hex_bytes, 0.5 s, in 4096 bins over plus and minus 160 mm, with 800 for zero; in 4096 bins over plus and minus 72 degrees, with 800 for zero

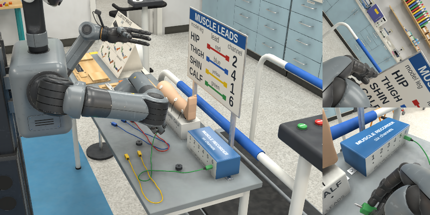R -5 866 1515, 24 85 48, 69 20 -70, 4, tips 15 37 123, 24 58 125, 6 56 124, -14 43 56. L -90 550 1720, 77 2 -63, -61 -21 -76, 96, tips 17 13 122, 29 -106 123, 6 -107 125, -18 -107 121. Base. Camera 941, 0 46 89, 100 0 0

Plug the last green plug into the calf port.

85E7949DB7F07BC9B2FFF8008008007FF7F27FE800800800800800800800800800800800800000800800800800800800800800800800800800800800800
